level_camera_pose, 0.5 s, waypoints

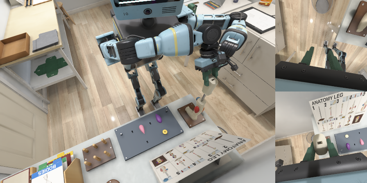R 272 536 403, 19 88 -43, -92 1 -40, 34. L 397 730 614, -4 99 9, -92 0 -40, 45. Base. Camera 907, -9 82 57, 99 11 0
R568634351519588457408501460034 L599682404496599509408500460045 B500500500

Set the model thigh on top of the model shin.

R568652351520589458408501460000
